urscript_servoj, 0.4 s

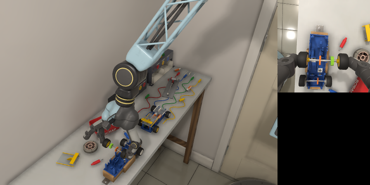R joints -47 43 -6 104 29 25 7, 559 511 115, 5 23 -97, 98 18 9, 90, tips 0 -59 176, 30 104 172, 0 54 178, -30 104 172. Torso joints 549. Camera 140 865 730, 54 -61 -58, -74 -67 1
servoj([-0.8190, 0.7479, -0.0983, 1.8146, 0.5007, 0.4290, 0.1205])
rq_move(104)
set_thumb([0.000, -0.059, 0.176])
set_index([0.030, 0.104, 0.172])
set_middle([0.000, 0.054, 0.178])
set_ring([-0.030, 0.104, 0.172])
set_torso([0.549])

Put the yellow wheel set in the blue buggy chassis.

servoj([-0.8585, 0.8204, -0.1187, 1.7304, 0.5324, 0.5209, 0.1915])
rq_move(130)
set_thumb([0.000, -0.054, 0.176])
set_middle([0.000, 0.047, 0.178])
set_ring([-0.030, 0.104, 0.171])
